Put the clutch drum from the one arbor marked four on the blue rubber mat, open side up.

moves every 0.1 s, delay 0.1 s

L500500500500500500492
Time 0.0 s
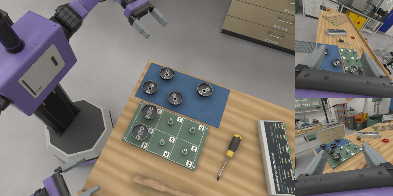C564 R452692279585507552553497415094e323685264 L506671404568529433436479426094e441704503

L498503492502501501500
L494508479505502503500
L490513465508504505500
L487517456511505506500
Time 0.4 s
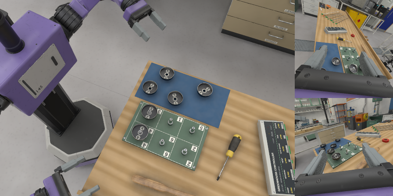C564 R452692279585507552553497415094e323685264 L505673399566533433435481426086e443702503

L486519452512505506500
L484522450513505506500
L483523449512506507500
L482525450513506507500
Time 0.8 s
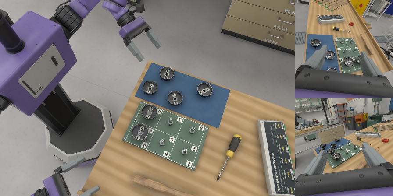C564 R452692279585507552553497415094e323685264 L499682379557551436431488429086e457680493

L482526450513506507500
L482527451513506507500
L483529452512506507500
L484530453512506507500
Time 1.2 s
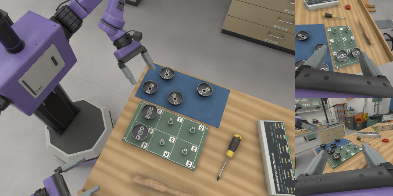C564 R452692279585507552553497415094e323685264 L493691362548565441427492432086e465667480

L485532454512506507500
L486534455513506507500
L488537457513506507500
L490539460512506507500
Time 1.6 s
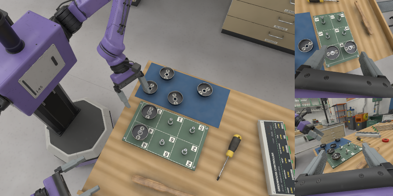C564 R452692279585507552553497415094e323685264 L487705343537580452422498437086e473657453

L494539465511506507500
L497538471510505506500
L501533478508504505500
L503528485507503504500
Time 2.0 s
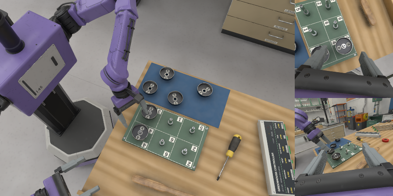C564 R453693279585507552553497415094e323685264 L485720331527588462419500442086e476659435

L503519491504502503500
hold
L500502499500501500500
L500500501
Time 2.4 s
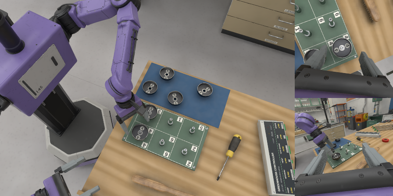C564 R453693279585507552553497415094e323685264 L486725328524591465418500443086e477661430

hold
L501502500
L502512500
L504522500
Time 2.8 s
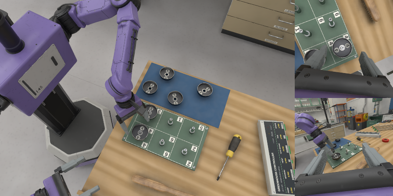C564 R452692279585507552553497415094e323685264 L486725328524591465417500444086e477661430

L506529498
L507528495
L506525493
L505520493
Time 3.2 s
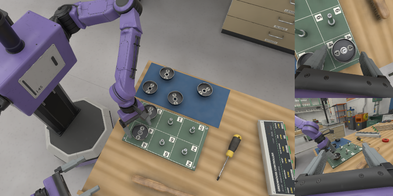C564 R453693279585507552553497415094e323685264 L488737327524591465417500444086e479666427

L503514495
L502509497
L502504498
hold
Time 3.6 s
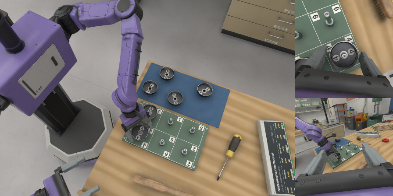C564 R452692279585507552553497415094e323685264 L489741325524591465417500444086e479669425

hold
L499500500500500500492
hold
L500500501500500500492
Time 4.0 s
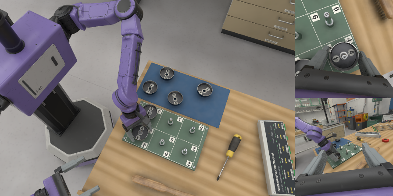C564 R452692279585507552553497415094e323685264 L489741325524591465417500444078e479669425

hold
L501500501500500500492
hold
hold
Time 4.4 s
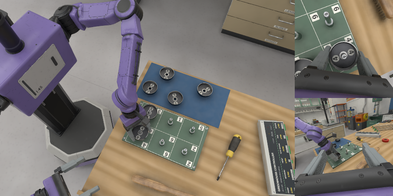C564 R452692279585507552553497415094e323685264 L489741325524591465417500444069e479669425

hold
L501495500
L501490500
L501482501
L501478501
L501475501
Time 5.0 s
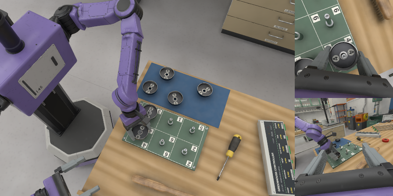C564 R452692279585507552553497415094e323685264 L489738325524591465417500444069e479668426

L501474501
L501474501
L500474501
L505477507500499500500
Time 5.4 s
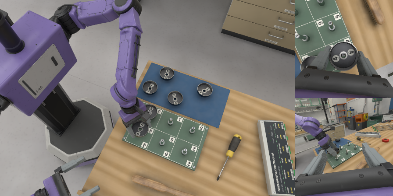C564 R453693279585507552553497415094e323685264 L490729325524591465417500444069e477664427

L512481515500497500500
L521486525500495500500
L528490533500493501500
L533493540500492501500
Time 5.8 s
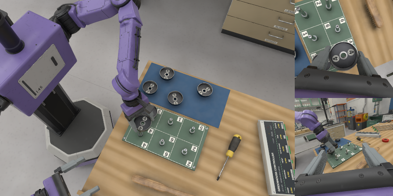C564 R452693279585507552553497415094e323685264 L494721330525590466419500441069e477661432

L536495544500491500500
L537498546501491500500
L537500546501491500500
L538502545500491500500
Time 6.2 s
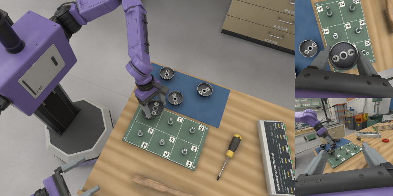C564 R452692279585507552553497415094e323685264 L509719348529591469427499431069e477662449

L537504545500490499500
L537506546500490499500
L537507545501491500500
L537510545501491500500
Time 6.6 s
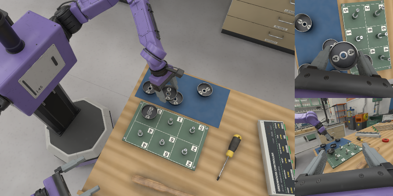C564 R453692279585507552553497415094e323685264 L523721366533590473436500423069e475666460

L536513544500491500500
L534517542500491500500
L531520538500492500500
L525523531501494500500
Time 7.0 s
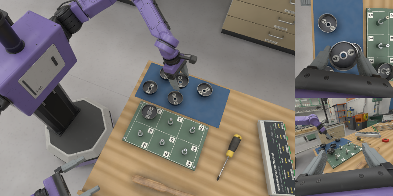C564 R453692279585507552553497415094e323685264 L537727382535591477446499416069e474670467

L518524522500496499500
L511522513500497499500
L505518506
L501511503
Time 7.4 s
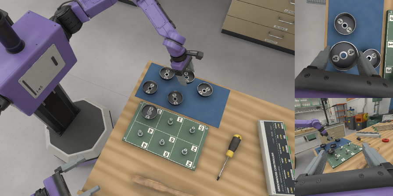C564 R453693279585507552553497415094e323685264 L543735389537591479450500413069e474673469

hold
hold
hold
L499507500
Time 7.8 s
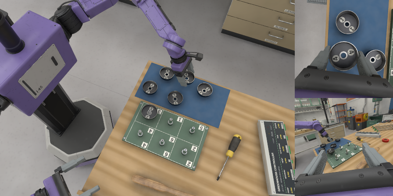C564 R452692279585507552553497415094e323685264 L543738390537590479450500413069e475674469

L499514499
L499518499
L499516499
L499514500
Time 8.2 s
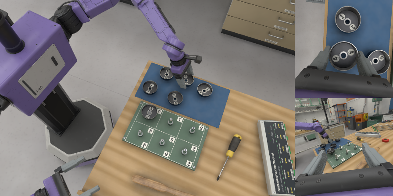C564 R453693279585507552553497415094e323685264 L543743390537591479450500413069e475676469

L499511500
L499508500
L500505500
hold
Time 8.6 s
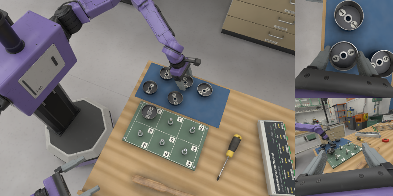C564 R453692279585507552553497415094e323685264 L543747390537591479450500413069e476677468

L500501500
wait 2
L500501500500500501515
hold
L500501500500500500500
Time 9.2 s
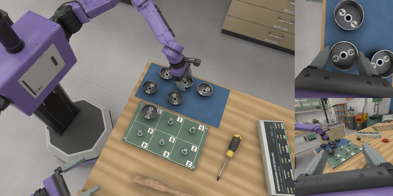C564 R452692279585507552553497415094e323685264 L543748390536591479450500413084e476677468

hold
L500495501
L500486500
L500477500
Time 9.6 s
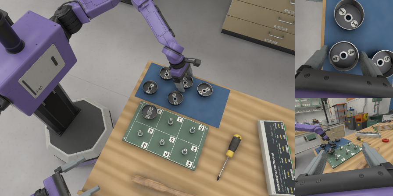C564 R452692279585507552553497415094e323685264 L543747390537591479450500413084e476677468

L499469500
L496462502500500500510
L493456504
L489454506
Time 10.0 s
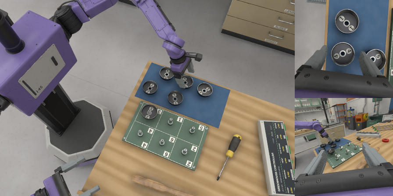C564 R453693279585507552553497415094e323685264 L542734390537590479450500413094e473673471

L486457508
L484463509
L485470509
L489479507
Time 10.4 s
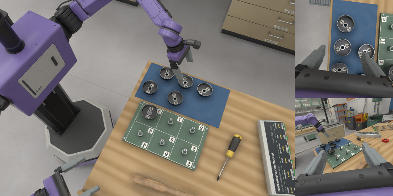C564 R452692279585507552553497415094e323685264 L537719393537590479450500413094e469669475

L494490504
hold
L500500500
hold
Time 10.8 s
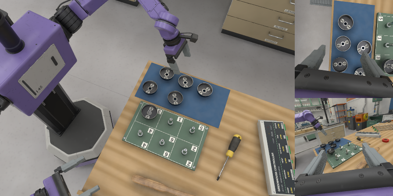C564 R452692279585507552553497415094e323685264 L535715395537590479450500413094e468669477

hold
hold
hold
hold
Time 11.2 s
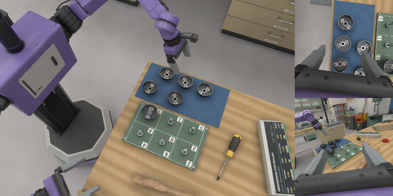C564 R452692279585507552553497415094e323685264 L535715395537591479450500413094e468669476

hold
hold
hold
hold
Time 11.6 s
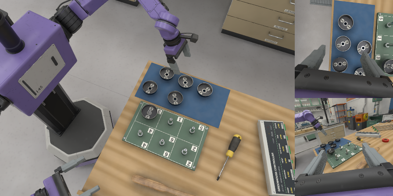C564 R452692279585507552553497415094e323685264 L535715395537591479450500413094e468669476

done
